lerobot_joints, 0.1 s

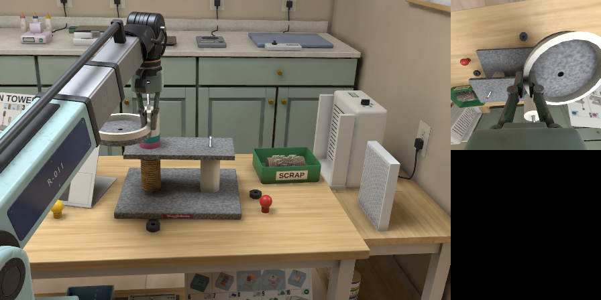R joints 19 106 107 107 0 -106 -16, 660 -215 996, 0 0 -100, 6 100 0, 9. Torso joints 543. Base. Camera -460 -279 1405, 91 -10 -39, -10 -99 3
{"j1.pos": 19.5, "j2.pos": 106.5, "j3.pos": 106.9, "j4.pos": 106.9, "j5.pos": 0.2, "j6.pos": -106.3, "j7.pos": -15.8, "grip.pos": 10, "t1.pos": 543.0, "forward.pos": 0.0, "left.pos": 0.0, "turn_left.pos": 0.0}

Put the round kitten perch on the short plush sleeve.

{"j1.pos": 20.9, "j2.pos": 110.2, "j3.pos": 131.3, "j4.pos": 131.3, "j5.pos": 0.3, "j6.pos": -110.1, "j7.pos": -17.0, "grip.pos": 0, "t1.pos": 543.1, "forward.pos": 0.0, "left.pos": 0.2, "turn_left.pos": 0.0}
